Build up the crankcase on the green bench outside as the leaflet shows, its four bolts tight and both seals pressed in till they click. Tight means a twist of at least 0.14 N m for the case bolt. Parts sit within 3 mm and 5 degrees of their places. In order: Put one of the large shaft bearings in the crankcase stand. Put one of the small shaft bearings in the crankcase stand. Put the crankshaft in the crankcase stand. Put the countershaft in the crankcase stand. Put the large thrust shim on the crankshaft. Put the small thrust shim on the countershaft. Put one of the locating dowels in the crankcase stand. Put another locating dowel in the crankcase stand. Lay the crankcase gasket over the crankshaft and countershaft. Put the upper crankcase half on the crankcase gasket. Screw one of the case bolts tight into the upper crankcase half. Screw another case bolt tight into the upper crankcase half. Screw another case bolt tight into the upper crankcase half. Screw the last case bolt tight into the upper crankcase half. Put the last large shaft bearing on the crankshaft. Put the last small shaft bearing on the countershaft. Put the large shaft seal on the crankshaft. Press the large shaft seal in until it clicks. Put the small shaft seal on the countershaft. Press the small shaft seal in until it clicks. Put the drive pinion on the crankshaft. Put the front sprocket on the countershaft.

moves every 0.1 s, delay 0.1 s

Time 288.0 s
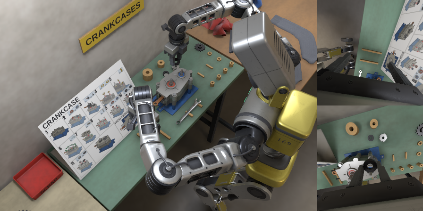C556 R519777497500600500565500576038e584725530 L487774411500600500424500565110e504719341

R489486454
R491498463e481494482
R493509475e487499488
R496514487
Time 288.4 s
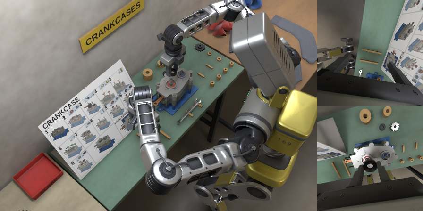C556 R514774479500600500565499576038e574721521 L487774411500600500424500565110e504719341

R499513496
R500508500
hold
hold
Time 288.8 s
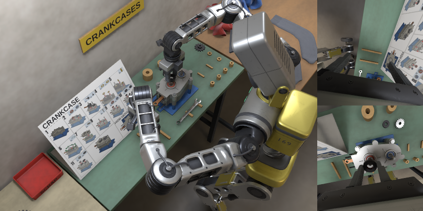C556 R514778477500600500565500576038e572723520 L487774411500600500424500565110e504719341

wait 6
R500506500
R500512500
R500515500
R500514500
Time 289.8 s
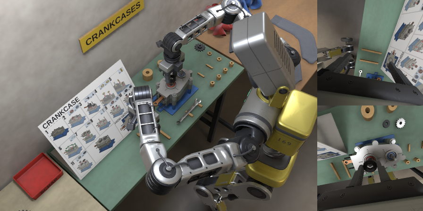C556 R514781477500600500565500576038e572724520 L487774411500600500424500565110e504719341

R500511500
R500508500
R500506500
R500506500
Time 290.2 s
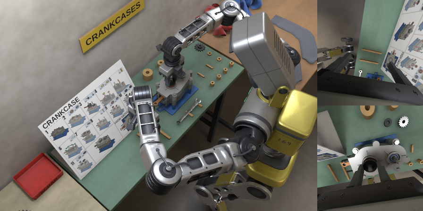C556 R514786477500600500565500576038e571727521 L487774411500600500424500565110e504719341

R500505500
R500505500
hold
hold
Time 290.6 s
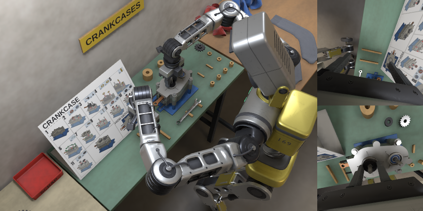C556 R514788477500600500565500576038e571728521 L487774411500600500424500565110e504719341

hold
R500501500500500500510
R500501500500500500507
hold
